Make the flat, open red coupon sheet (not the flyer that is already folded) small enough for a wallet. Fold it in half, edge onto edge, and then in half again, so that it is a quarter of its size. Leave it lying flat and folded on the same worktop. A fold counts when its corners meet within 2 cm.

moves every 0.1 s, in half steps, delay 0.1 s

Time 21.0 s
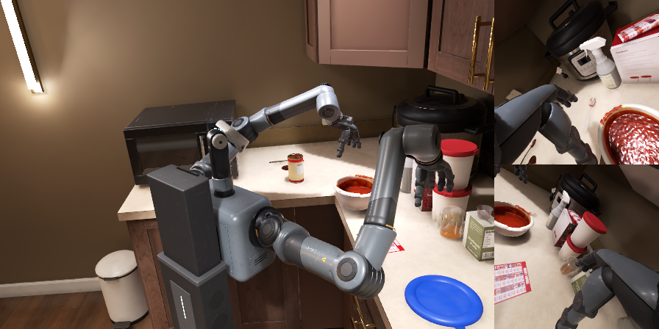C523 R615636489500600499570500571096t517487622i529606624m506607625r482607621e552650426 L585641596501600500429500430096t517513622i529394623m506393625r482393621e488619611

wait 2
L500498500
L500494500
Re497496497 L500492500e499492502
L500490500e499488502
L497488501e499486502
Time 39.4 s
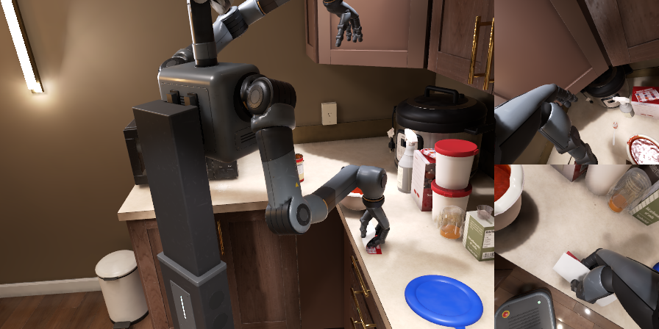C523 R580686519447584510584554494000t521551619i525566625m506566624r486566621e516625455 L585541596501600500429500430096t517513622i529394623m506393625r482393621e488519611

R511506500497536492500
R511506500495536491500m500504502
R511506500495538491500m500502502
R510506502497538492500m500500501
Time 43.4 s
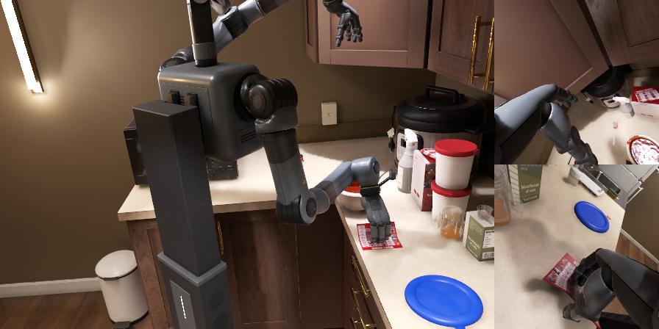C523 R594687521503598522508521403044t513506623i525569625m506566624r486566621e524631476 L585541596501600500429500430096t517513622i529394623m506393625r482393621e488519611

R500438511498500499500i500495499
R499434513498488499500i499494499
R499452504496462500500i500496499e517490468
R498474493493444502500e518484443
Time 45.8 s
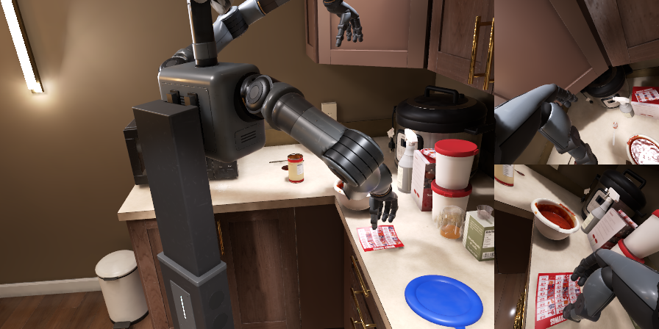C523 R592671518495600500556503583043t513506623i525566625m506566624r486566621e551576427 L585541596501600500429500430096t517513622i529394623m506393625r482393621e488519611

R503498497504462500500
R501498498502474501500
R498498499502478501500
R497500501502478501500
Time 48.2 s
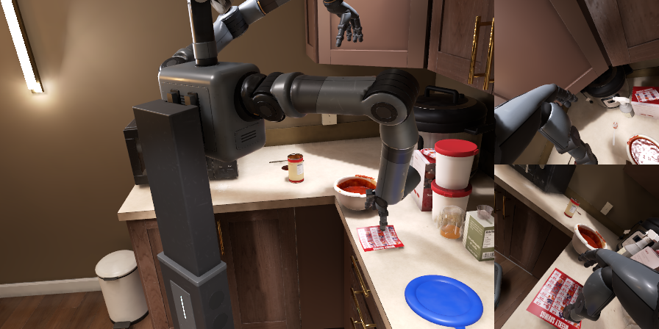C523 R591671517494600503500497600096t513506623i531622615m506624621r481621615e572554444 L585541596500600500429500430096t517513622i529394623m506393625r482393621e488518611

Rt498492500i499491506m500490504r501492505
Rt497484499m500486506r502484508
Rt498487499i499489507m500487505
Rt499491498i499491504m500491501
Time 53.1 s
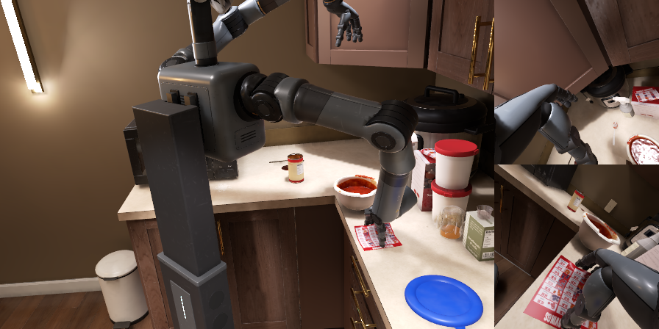C523 R592688522495600506498494600096t511496623i529606624m506611624r482610620e574571449 L585541596501600500429500430096t517513622i529394623m506393625r482393621e488518612

hold
R500504494513502501500
R500500489525502501500
R500500485532502502500t500499500
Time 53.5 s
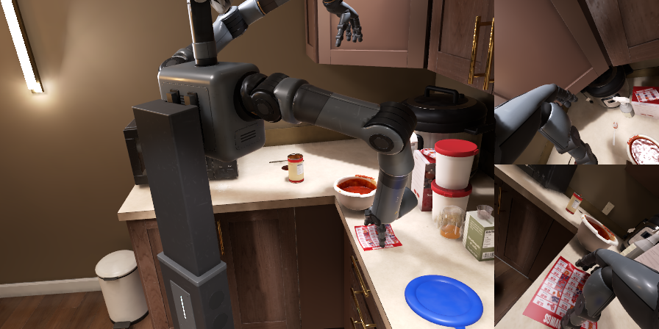C523 R592687523494599511499488599096t511494623i529606624m506611624r482610620e573572448 L585541597501600500429500430096t517513622i529394623m506393625r482393621e488518612

R500502483532502502500
R502506484530502501500
R501508486528504500500
R499514491519502501500
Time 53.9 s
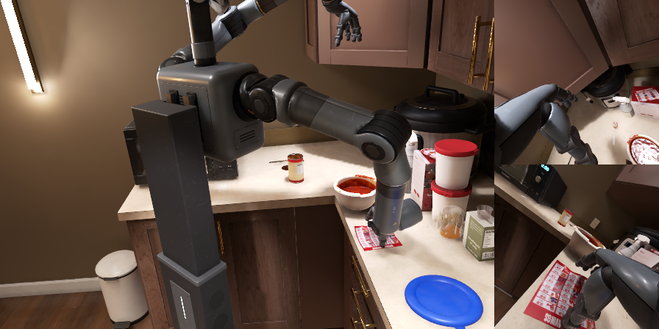C523 R592684521495595531499469595096t511495623i529606624m506611624r482610620e569575443 L584541596501600500429500430096t517513622i529394623m506393625r482393621e488518612

R500516496
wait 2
Rt499488496 L507502498
Rt499487496 L507502498
R500518496t499488497
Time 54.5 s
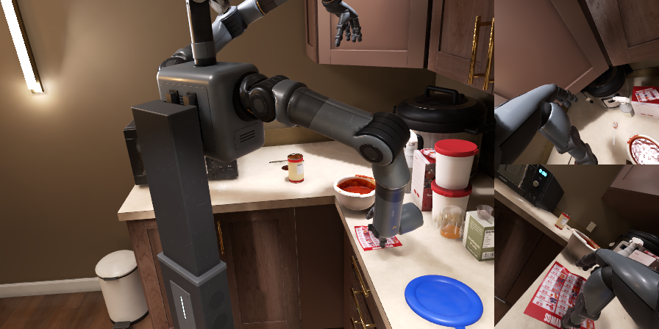C523 R592684521495594535500465594096t511495623i529606623m506611624r482610620e568576442 L584541596501600500429500430096t517513622i529394623m506393625r482393621e488518612

Rt499494499
Rt500497499
Rt501503500
Rt501507500 L506500496
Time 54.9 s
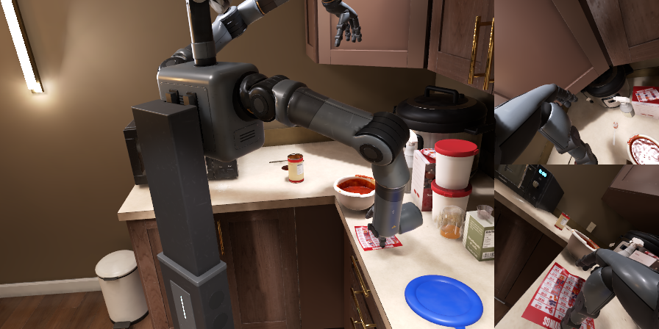C523 R592684521495593535500465594096t511492623i529606623m506611624r482610620e568576442 L584541597501600500429500430096t517513622i529394623m506393625r482393621e488518611

Rt502510501 L507502499
R498518499t501507500
Rt501500500
Rt499491499 L505502504
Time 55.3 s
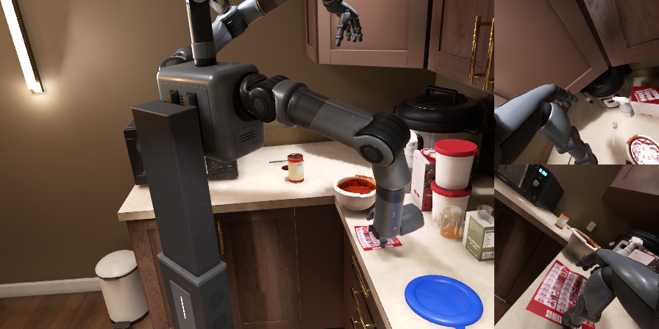C523 R592684519495594535500465594092t512500623i529606623m506611624r482610620e568576442 L585541595501600500429500430096t517513622i529394623m506393625r482393621e488518611

Rt498483497
Rt498486498
R498516499499500502500t499488497
R500516496491500501500
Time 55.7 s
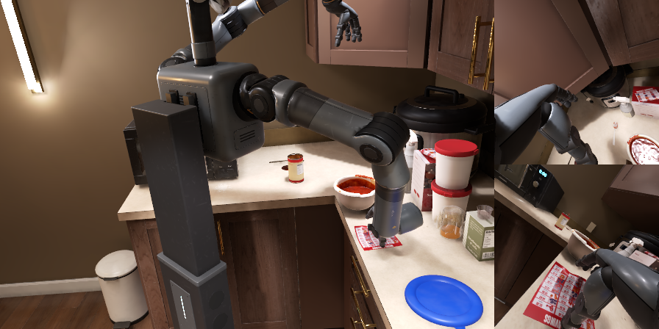C523 R592684521495593535500465594096t511493623i529606623m506611624r482610620e568576442 L584541597501600500429500430096t517513622i529394623m506393625r482393621e488518611

R501516498484498502500t501497499 L506500496
R499518504478498502500t501505501 L503500497
R498518506474498500500t502511501
R496518509475498499500t503516501
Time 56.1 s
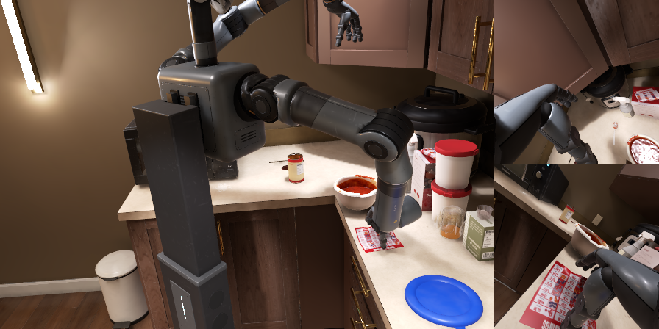C523 R592686521494597522499478598096t510489621i529606623m506611624r482610620e570574444 L585541596501600500429500430096t517513622i529394623m506393625r482393621e488518611

R497514512478498500500t504518501
R499514508482498502500t503513502
R500510504491498501500t501504503 L503502499
Rt499498502
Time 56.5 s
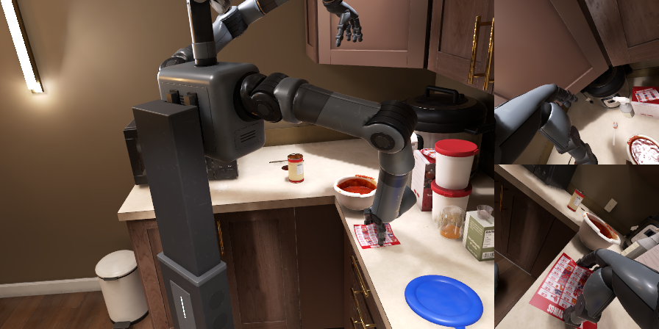C523 R592688522495600504499496600089t513503623i529606623m506610624r482610620e575571449 L585541596501600500429500430096t517513622i529394623m506393625r482393621e488518612

Rt499493500 L503500499
Rt499491499
Rt499491498
hold
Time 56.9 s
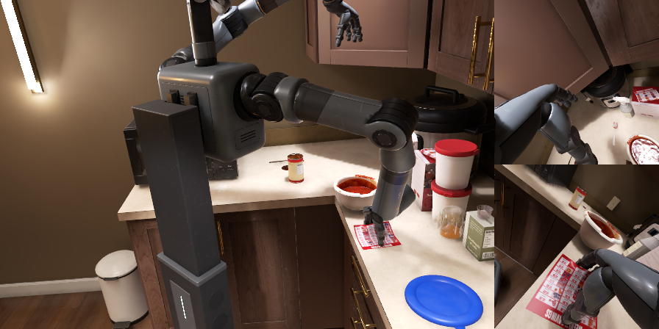C523 R591688523495600502498498600094t512498624i529607623m506610624r482610620e575571450 L585541596501600500429500430096t517513622i529394623m506393625r482393621e488518611

Rt500501500
hold
Rt501504501
R499502497
R501490498
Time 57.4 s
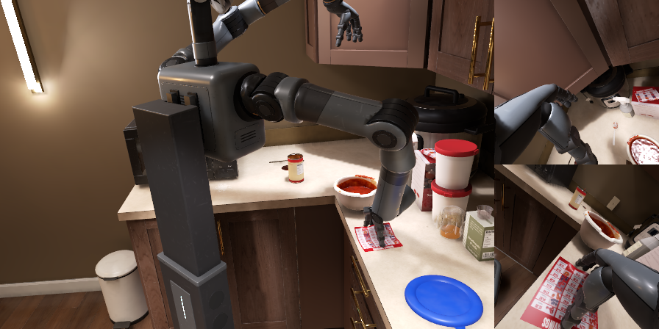C523 R592688523495600502498497600096t511493623i529607623m506610624r482610620e575571450 L585541596501600500429500430096t517513622i529394623m506393625r482393621e488518611

R501474498
R500456500t500501500
R500448500
R500452500
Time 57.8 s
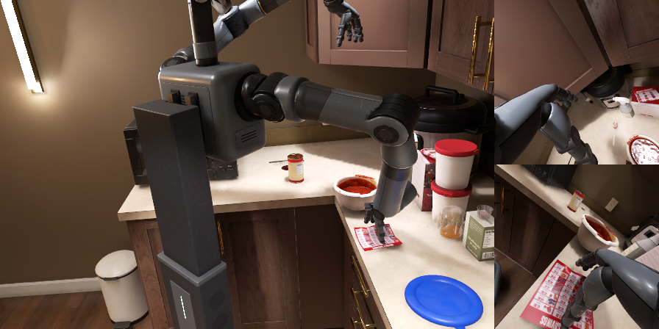C523 R592683522494600503498497600096t512496623i529607623m506610624r482610620e575566449 L586541596500600500429500430096t517513622i529394623m506393625r482393621e488518611

R498464499t500499500
R498482499t500498500
Rt500499500
Rt500501500
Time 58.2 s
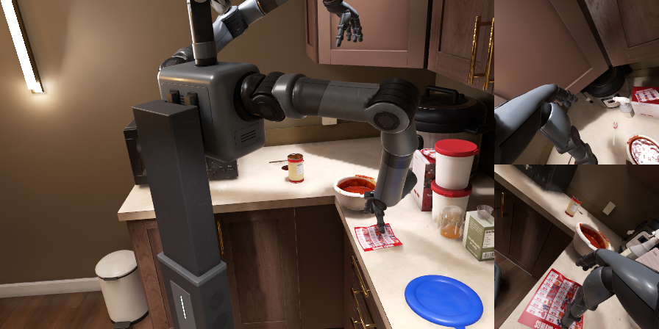C523 R591675522495600503498497600096t512495623i529607623m506610624r482610620e574560447 L585541596501600500429500430096t517513622i529394623m506393625r482393621e488518611

hold
Rt501502501
Rt519507502i501505498m500504499r500501499
R500500500t550533496i502522487m500514496r499509496
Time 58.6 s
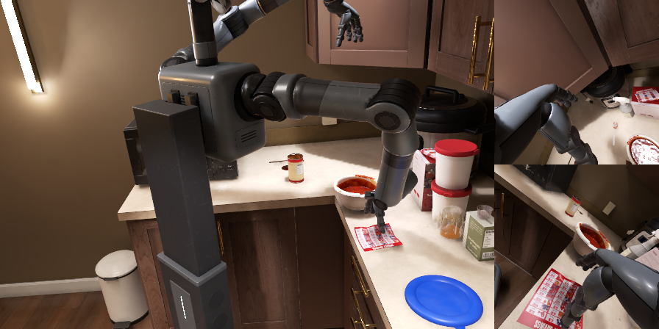C523 R592675522494600503498497600096t512496624i529607623m506610624r482610620e574560447 L585541596500600500429500430096t517513622i529394623m506393625r482393621e488518611

Rt561559479i503530479m500529488r498521489
Rt539578460i503527479m500531485r497525485
Rt501574455i502515486m500520488r498523483
Rt482548470m500510491r499514488
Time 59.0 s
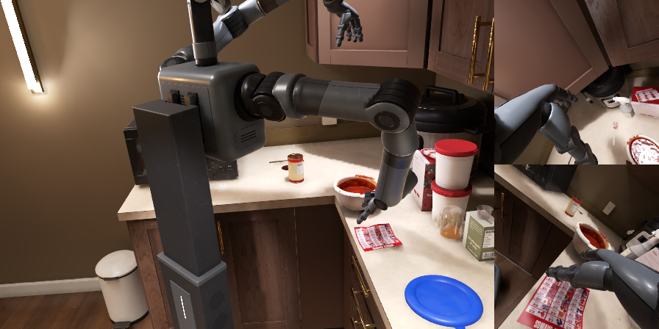C523 R592675522494600503498497600076t573539613i532630610m506634617r480625613e574560447 L585541596501600500429500430096t517513622i529394623m506393625r482393621e488518611

Ri500504496m500507492r499507493
Rt489507497m500506494
Rt494504499 Lt501500500i500499500
Ri500503496 Lt524485503i501493497m500495499r500499500
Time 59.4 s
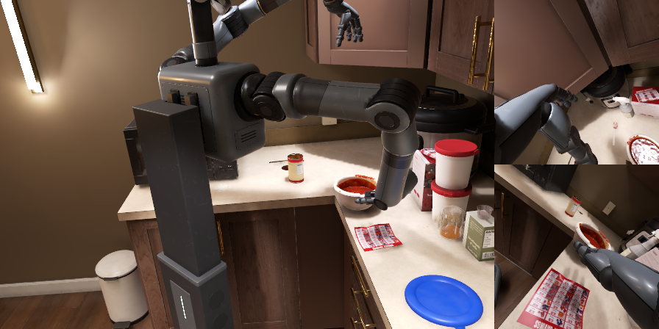C523 R592675522494600503498497600028t562601575i533640600m506652602r478644598e574560447 L585541596501600500429500430096t517513622i529394623m506393625r482393621e488518611

Ri500503496 Lt552456495i502478487m500484496r499490497
Ri500504495 Lt557427476i504469479m500469489r498480491
Rt499501500i500502498 Lt528413457i503472478m500467485r498476486
Ri500502497 Lt490426458i502485486m500473482r497476482
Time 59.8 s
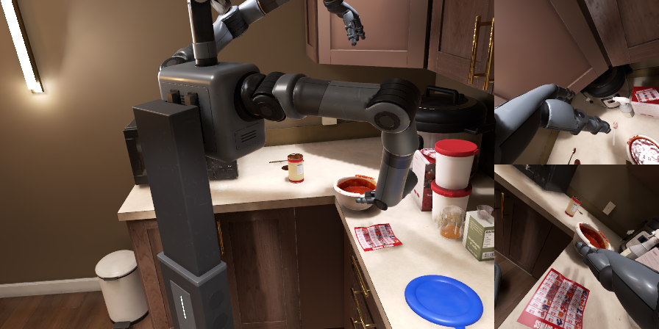C523 R592675522494600503498497600028t559603574i533642598m506653601r478644597e574560447 L585541596500600500429500430080t570472617i531375614m506375620r481382617e488518611

Ri500502497 Lt476456474m500487489
Rt499500500 Li500499499m500494493r499491491
Ri500502497 Lt491494498i501495494r500496495
hold
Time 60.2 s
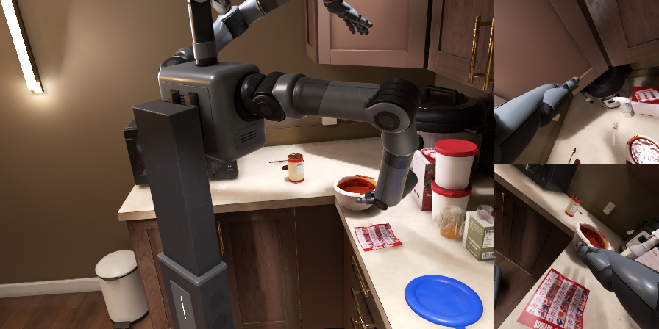C523 R592675522494600503498497600028t559603574i533642598m506653601r478644597e574560447 L585541596501600500429500430026t561398574i533362603m506349603r478358600e488518611

Re500500500 L498504499t499500500m500499499r500499499e500506500
R500498500 L498510499t499500500e500510500
Re499502497 L499514502i500500499e500516500
Re497502497 L499518502e500520500
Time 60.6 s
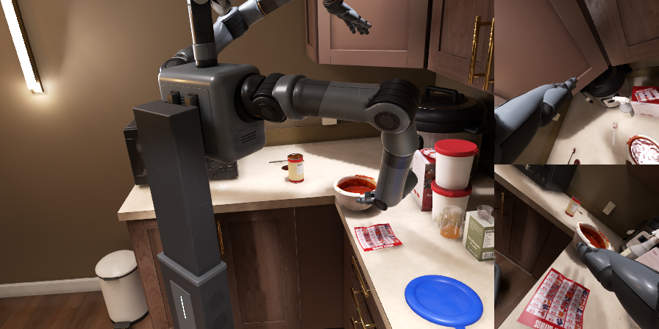C523 R592675522494600503498497600028t558603574i533641598m506653601r478644597e574560447 L585542596500600500429500430027t558397574i533360600m506347601r478356597e488520611

Ri500502497e497504497 L500524500i500500499e500524500
Ri500503496e495504496 L500526500i501496495e500528500
R500498500i500503497e493506495 L500532500e500532500
Ri500503496e493508495 L498536499e500536500
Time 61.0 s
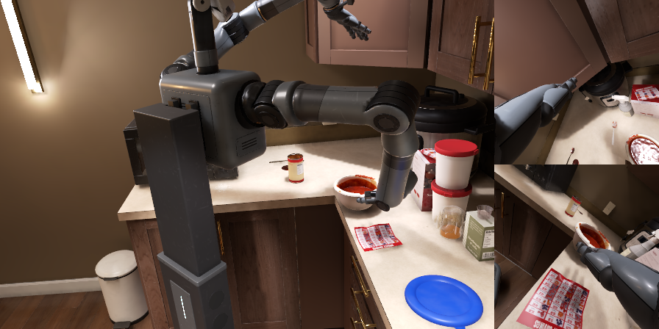C523 R592675522495600503498497600027t558603574i533641599m506653601r478644597e574561447 L585547596501600500429500430026t558397574i533362602m506347601r478356597e488525611

Re491508494 L498536499e500538500
Ri500500499e490510494 L500538500e500538500
Ri500499501e490512494 L500542500e500538500
Re488514493 L500544500e499540502
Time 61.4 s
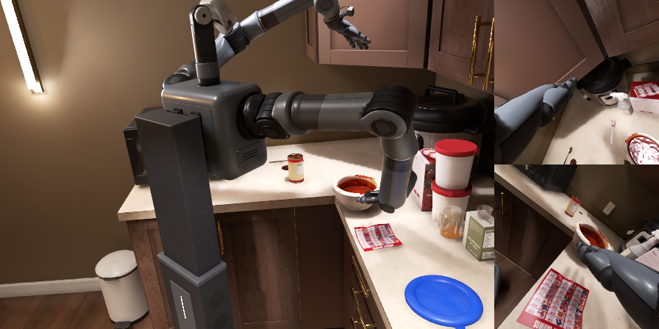C523 R592675522495600503498497600029t558603574i533644595m506653601r478644597e572562445 L585555596501600500429500430027t558397574i533360601m506347601r478356597e488533612

Re486516492 L500542500e499540502
Re486516492 L500540500e499540502
R500500500e486516492 L498540499e499540502
Re484518491 L497538501e500538500
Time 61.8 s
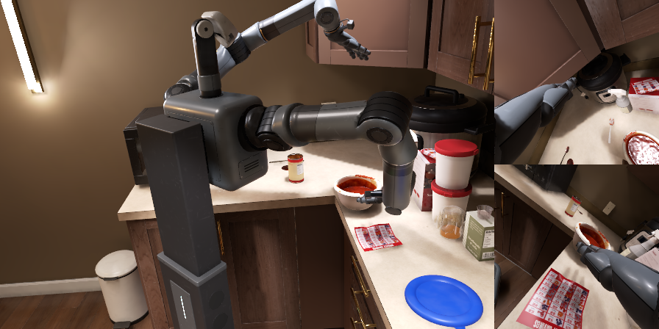C523 R591675522495600503498496600028t558603574i533643596m506653601r478644597e569565443 L585565596501600500429500430027t558397574i533360600m506347601r478356597e488542612

Re484520491 L499536502e499538497
Re484520491 L500532500e501538496
Re484520491 L500528500e501536496
Re488518493 L500524500e501530498
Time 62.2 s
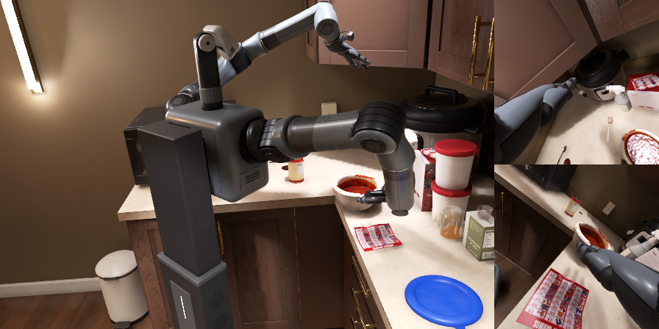C523 R592675522495600503498496600028t558603574i533643596m506653601r478644597e565570441 L585572596500600500429500430027t558397574i533360600m506347601r478356597e488550612

R500500500e491514496 L498520499e500522500
R500502500e494508498 L498516499e498516499
Re496506499 L500510500
L500506500
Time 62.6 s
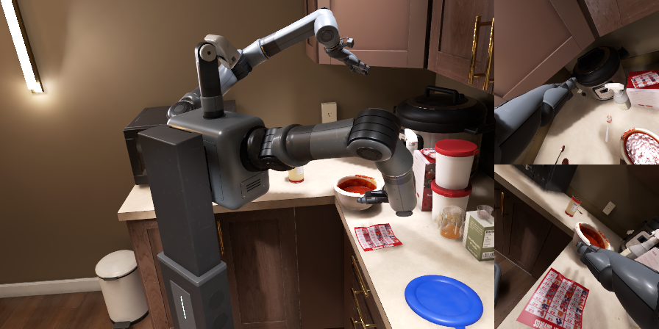C523 R592675522495600503498496600028t558603574i533643596m506653601r478644597e563572440 L585578596501600500429500430027t558397574i533360600m506347601r478356597e488556611

hold
hold
hold
Ri499492509m500492508r501492508
Ri499495507m500485514r502486513
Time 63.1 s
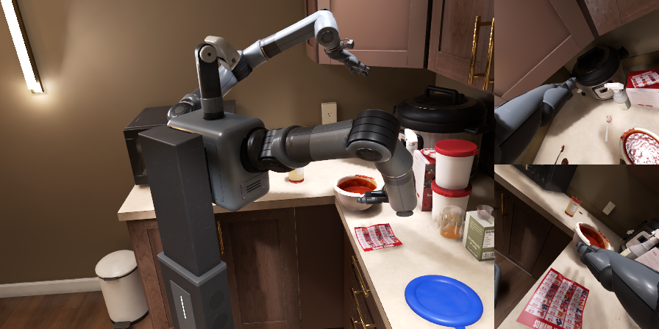C523 R592675522494600504498496600028t558603574i533643596m506653601r478644597e562573440 L585578596501600500429500430027t558397574i533360600m506347601r478356597e488556611

Ri499494507m500485513r502485513
Ri499490509m500488509r501486510
Ri499488510m500492505r501490506
Ri499488509m500494503r501493504
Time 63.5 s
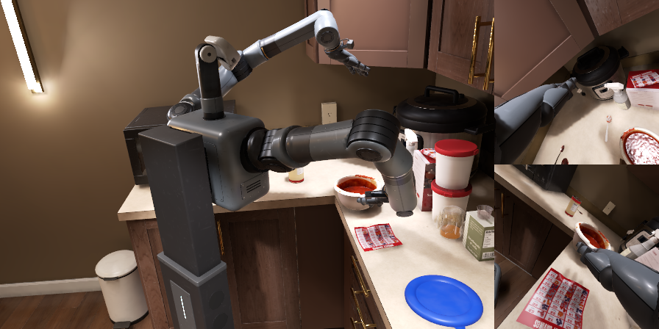C523 R592675522494600504498496600017t558603574i532636605m506638615r480629611e562573440 L585578596501600500429500430027t558397574i533360600m506347601r478356597e488556611

Ri499490507m500495502r500496502
Rm500495501
Rm500495501r500499500
Rm500495501
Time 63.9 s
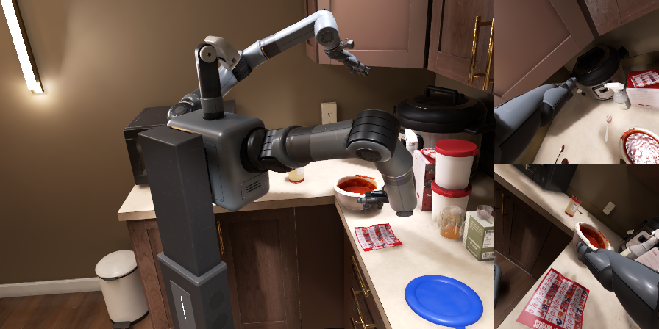C523 R592675522494600504498496600005t558603574i531620617m506628620r481620616e562573440 L585578596501600500429500430027t558397574i533360600m506347601r478356597e488556611

hold
hold
Li499510510m500512511r501513512
Li498513512m500515514r502514513
Li498513511m500516513r502515512
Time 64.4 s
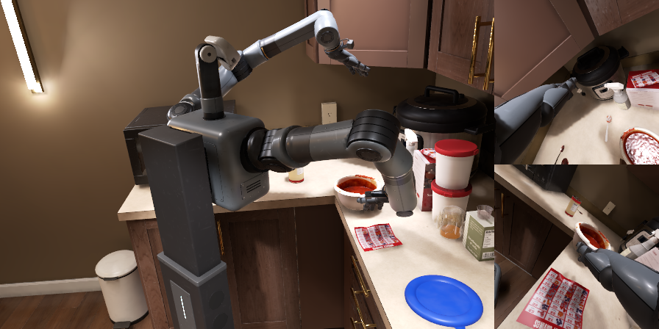C523 R592675522494600504498496600002t558603574i530619617m506624621r481619616e562573440 L585578596501600500429500430024t558397574i533363603m506350604r479359600e488556611

Li499512509m500513509r502515509
Lm500509505
Lm500507503
Lm500506502r500501501
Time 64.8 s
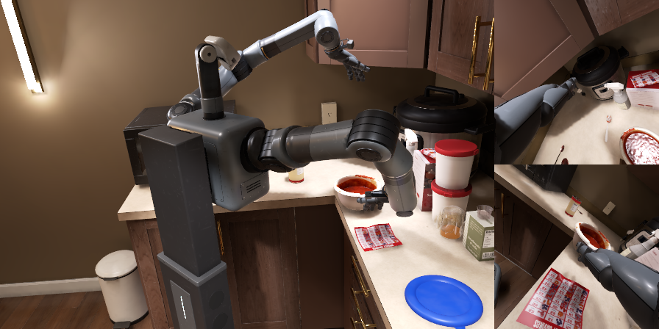C523 R592675522494600504498496600002t558603574i530619617m506624621r481619616e562573440 L585578596501600500429500430006t558397574i531380617m506369619r481379615e488556611

Lm500505501
hold
hold
R502504479503498499500
R503508454504496500500
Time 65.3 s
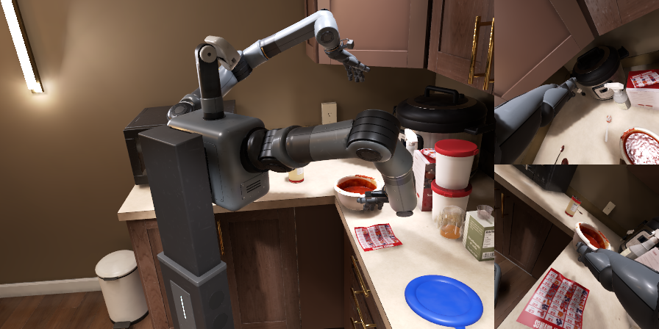C523 R592675522494600504498496600002t558603574i530619617m506624621r481619616e562573440 L585579596500600500429500430002t558397574i530381617m506376621r481380616e488556611

R504512431507494498500
R505516412510492497500 L498498499
R505518401510490497500
R506522403510490497500
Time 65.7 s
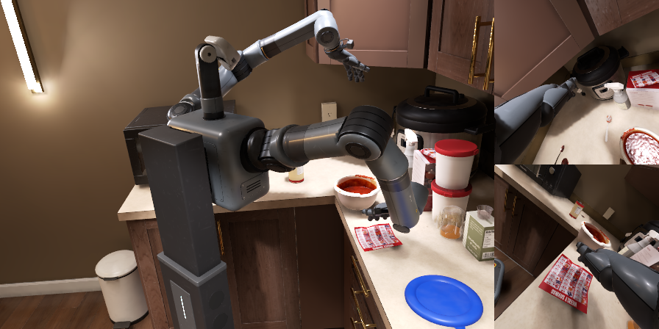C523 R593678506495599510493490599002t558603574i530619617m506623621r481619616e557570437 L585578596501600500429500430002t558397574i530381617m506376621r481380616e488556611

R506538425509494499500
R505554450508498501500
R501554475
R499542491
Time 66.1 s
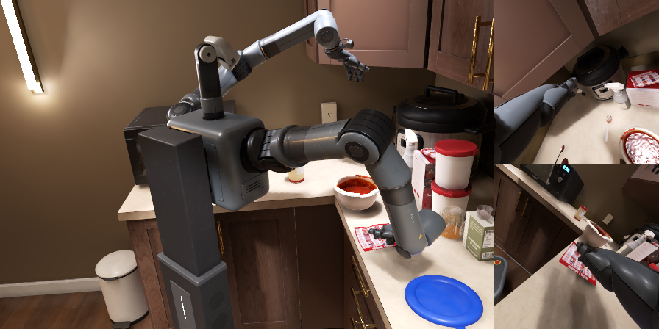C523 R594687491495598517489483598002t558603574i530619617m506623621r481619616e558572437 L585578596501600500429500430002t558397574i530381617m506376621r481380616e488556611

R499530497
R498522499
R497512501
R500506500500500500500
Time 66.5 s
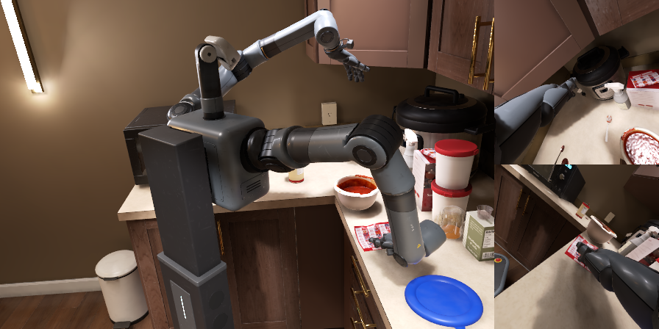C523 R594693491495598517489483598002t558603574i530619617m506625620r481619616e562576439 L585578596501600500429500430002t558397574i530381617m506376621r481380616e488556611

R500504500m500496502
Rm500495503
Rm500493504
R507506498497492501500m500491505
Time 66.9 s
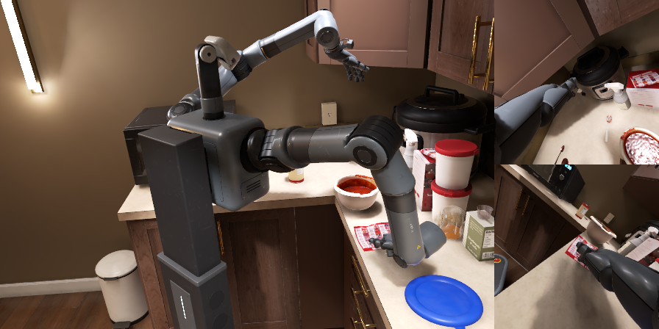C523 R594693491495598518489482598003t558603574i530619617m506625620r481619616e563576439 L585578596501600500429500430002t558397574i530381617m506376621r481380616e488556611

R517508496497482501500m500490505
R524510493496474499500m500489504
R530508490496470500500m500488504
R532508491496468500500m500488504
